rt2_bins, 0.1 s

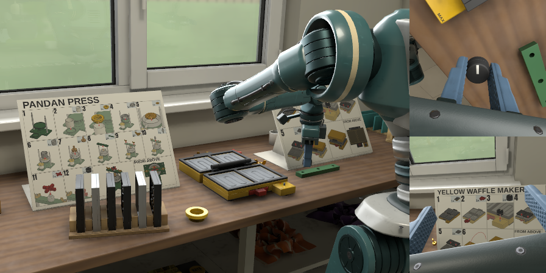R 488 -221 393, 89 44 -7, 45 -88 13, 110. L 423 61 90, 8 -4 -100, 92 -39 9, 26. Base. Camera -841 688 563, 93 -23 -29, -23 -97 3

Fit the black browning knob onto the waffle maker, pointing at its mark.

0 128 128 128 128 128 128 0 127 132 128 130 128 113 217 128 128 128
